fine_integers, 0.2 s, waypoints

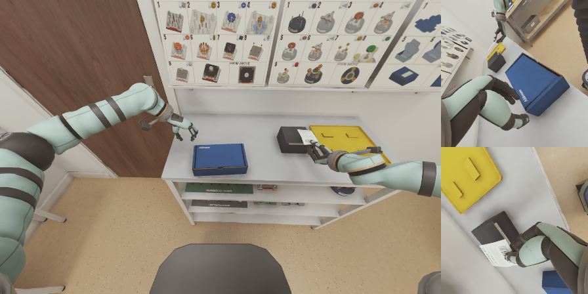R 488 -346 134, 98 18 0, 0 0 -100, 0, tips 13 35 104, 17 43 105, 5 43 105. L 523 135 125, 1 -1 -100, -5 100 -1, 30, tips 13 -18 104, 17 -61 105, 4 -61 105. Base. Head 0 45. Camera 117 -1 549, 65 0 -76, 0 -100 0
48837,-34644,13416,-12925,10760,-10737,0,1293,3520,10410,1673,4325,10454,524,4251,10533,52308,13520,12541,-824,31335,-169,3019,1265,-1791,10409,1732,-6061,10517,373,-6079,10493,0,0,0,5,7801

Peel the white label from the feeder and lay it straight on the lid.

48724,-34608,13620,-12921,10748,-10721,0,1477,5308,9603,1646,3360,9979,399,3591,10155,52358,13494,12514,-825,31338,-159,3036,1285,-1797,10387,1730,-6081,10520,374,-6099,10499,-2,20,-1,8,7800
